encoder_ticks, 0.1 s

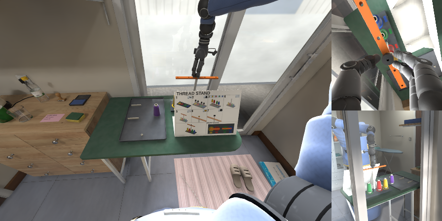R joints 137 36 -140 92 -71 36 -5, 819 -382 304, 0 1 -100, -76 64 1, 32, tips 0 -28 177, 15 26 178, -15 26 178. Torso joints 616. Base. Camera 138 -23 637, 72 -14 -68, -19 -98 0
3602,2458,454,3089,1244,2452,1995,32,0,-28,177,15,26,178,-15,26,178,616,0,0,2048

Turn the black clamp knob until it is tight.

3619,2439,419,3091,1276,2473,1722,32,0,-27,176,15,26,178,-15,27,178,615,0,0,2048
